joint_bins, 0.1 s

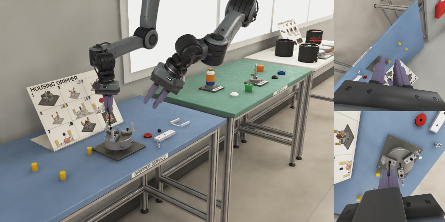R joints -2 5 22 87 -73 -84 -142, 365 -341 178, -1 0 -100, -22 98 0, 4. L joints 53 -10 12 26 -52 -66 -109, 651 -19 346, 5 -57 -82, 32 -77 55, 22. Torso joints 782. Base. Camera 1638 402 727, -87 -33 -36, -35 94 -1

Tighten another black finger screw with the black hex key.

129 129 128 126 128 129 127 11 128 128 128 127 129 128 128 61 128 128 128 128
